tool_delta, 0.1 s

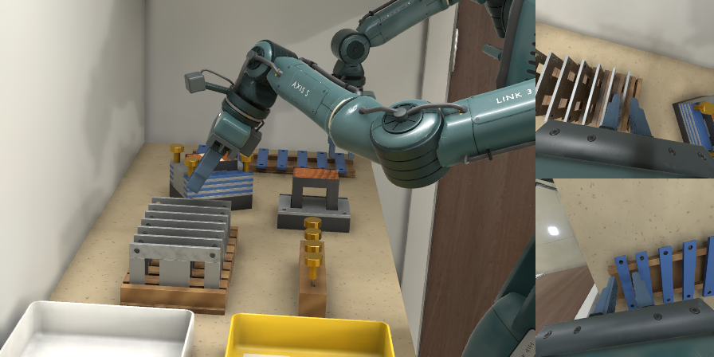R 170 506 1683, 0 100 0, -100 0 4, 27. L -86 435 1263, -50 86 2, 3 0 100, 17. Base. Camera 553, 2 32 95, 100 -5 0

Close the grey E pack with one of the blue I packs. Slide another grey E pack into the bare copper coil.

R501500501 L499500502 B500500500
